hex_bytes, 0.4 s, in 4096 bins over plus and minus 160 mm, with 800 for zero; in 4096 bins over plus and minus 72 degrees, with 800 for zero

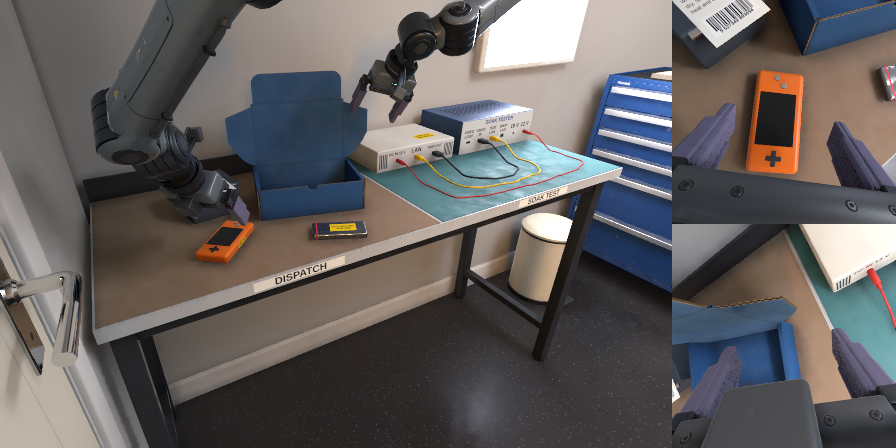R 88 226 979, -35 81 47, 93 27 24, 94. L -229 350 689, 15 80 59, 96 1 -26, 94. Base. Camera 434, 0 48 88, 100 1 0

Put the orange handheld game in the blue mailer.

8008008008008008000007AB7D887081F7EF7A7015800800800
